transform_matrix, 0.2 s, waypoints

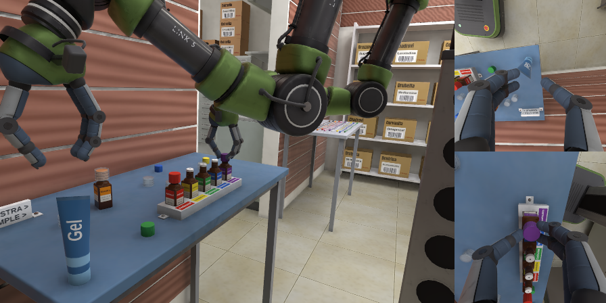R 447 113 887, -6 -2 -100, -93 -35 6, 17, tips 0 -17 144, 12 18 146, -12 16 145. L 265 628 998, 0 -7 -100, 1 100 -7, 34, tips 0 26 146, 12 -25 147, -12 -25 147. Base. Camera -155 765 1091, 66 -72 -22, -73 -68 4
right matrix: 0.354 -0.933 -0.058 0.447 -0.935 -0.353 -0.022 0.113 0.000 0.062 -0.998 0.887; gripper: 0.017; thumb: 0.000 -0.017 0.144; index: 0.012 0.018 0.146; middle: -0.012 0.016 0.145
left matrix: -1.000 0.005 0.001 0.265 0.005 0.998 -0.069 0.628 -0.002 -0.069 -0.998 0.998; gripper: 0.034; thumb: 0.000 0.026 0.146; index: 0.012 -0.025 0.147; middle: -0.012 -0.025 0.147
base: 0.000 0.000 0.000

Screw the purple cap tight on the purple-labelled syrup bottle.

right matrix: -0.203 -0.977 -0.062 0.447 -0.979 0.203 0.012 0.113 0.001 0.063 -0.998 0.887; gripper: 0.001; thumb: 0.000 0.000 0.136; index: 0.012 0.002 0.140; middle: -0.012 0.002 0.140
